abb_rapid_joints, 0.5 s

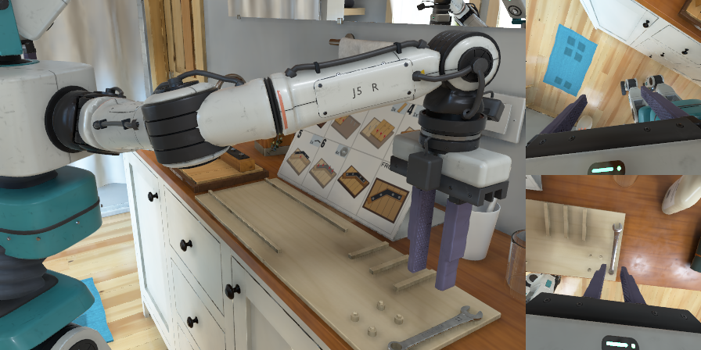R joints 70 124 -65 60 95 -102 -24, 32 -775 121, 0 -1 -100, -59 -81 1, 34. L joints 155 67 -114 121 -51 109 -125, 290 300 223, 0 0 -100, 0 -100 0, 128. Torso joints 343. Base. Camera -497 -796 439, 84 41 -36, 43 -90 -1
T_ROB_R: MoveAbsJ [70.3,123.7,-65.3,60.4,95.2,-102.0,-24.3], vmax, fine, tool0;
T_ROB_R: g_MoveTo 34.2;
T_ROB_L: MoveAbsJ [154.6,67.4,-114.3,120.7,-50.9,108.7,-125.0], vmax, fine, tool0;
T_ROB_L: g_MoveTo 128.0;
Set_torso [342.5];
Set_base [0.0,0.0,0.0];

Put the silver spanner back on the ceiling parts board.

T_ROB_R: MoveAbsJ [70.2,125.6,-64.3,61.7,95.6,-103.5,-24.5], vmax, fine, tool0;
T_ROB_L: MoveAbsJ [154.6,67.5,-114.3,120.7,-50.9,108.7,-125.0], vmax, fine, tool0;
